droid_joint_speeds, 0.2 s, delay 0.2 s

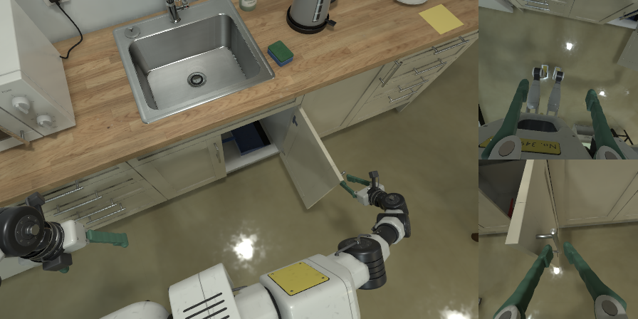R joints 15 76 -44 32 31 51 99, 333 -930 481, 69 5 -72, 8 -100 1, 24. L joints 170 -5 -82 98 -84 47 -160, 362 -69 928, -8 0 -100, 0 -100 0, 124. Torso joints 287. Camera 202 -369 1571, 34 -15 -93, -40 -92 0

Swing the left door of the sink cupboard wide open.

[-0.65, -0.22, 0.40, 0.01, 0.98, 0.00, 0.34, 0.81, 0.00, 0.00, -0.01, -0.01, 0.00, 0.00, -0.01, 0.00, 0.000]
